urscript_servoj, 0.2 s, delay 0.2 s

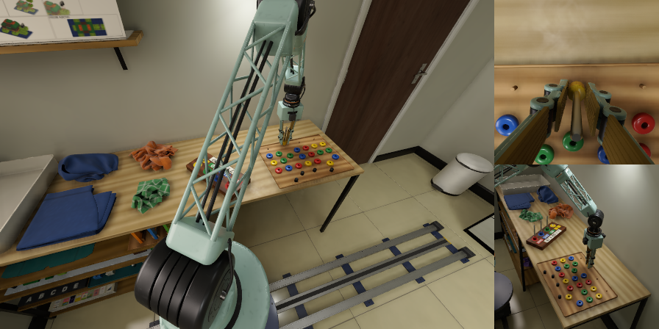R joints 131 50 86 0 43 -32, -549 -671 54, 0 0 -100, -99 15 0, 27. Torso joints 54. Base. Head -108 44. Camera -46 132 727, -22 -69 -69, -95 31 0
servoj([2.2832, 0.8774, 1.5053, 0.0012, 0.7563, -0.5609])
rq_move(216)
set_torso([0.054])
set_base([0.000, 0.000, 0.0000])
set_head([-1.8825, 0.7668])

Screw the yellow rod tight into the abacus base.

servoj([2.2183, 0.7790, 1.6350, -0.0017, 0.7291, -0.8939])
rq_move(255)
set_base([0.000, 0.000, 0.0001])
